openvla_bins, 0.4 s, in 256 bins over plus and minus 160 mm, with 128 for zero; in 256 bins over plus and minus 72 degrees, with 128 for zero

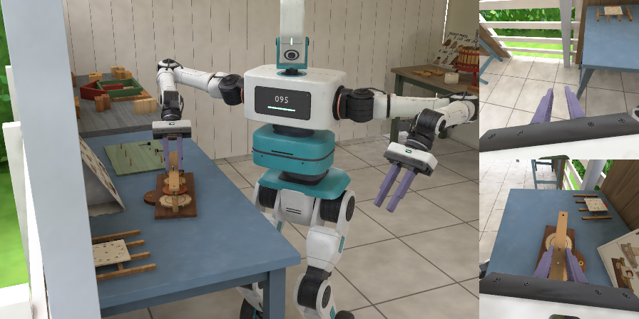R -216 29 1817, 9 91 -39, -99 5 -10, 29. L 384 119 1464, -51 85 -11, -62 -28 73, 30. Base. Camera 784, -1 -93 -36

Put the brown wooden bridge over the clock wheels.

128 135 131 128 128 128 0 128 128 128 128 128 128 60 128 128 128
